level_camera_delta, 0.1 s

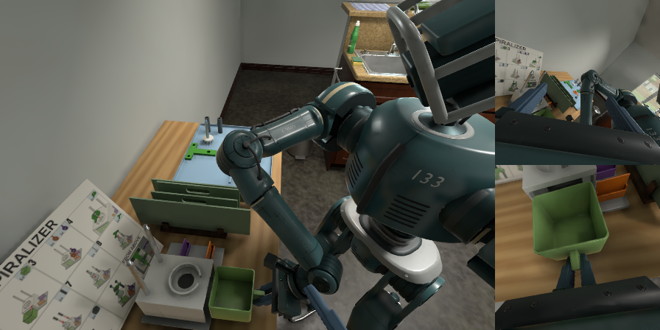R 38 666 250, -61 79 7, 10 -1 99, 11. L 22 292 74, -40 10 91, 82 -42 40, 110. Base. Camera 715, 1 66 75, 100 -1 0

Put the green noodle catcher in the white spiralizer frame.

R495502501500500500489 L500500500 B500500500
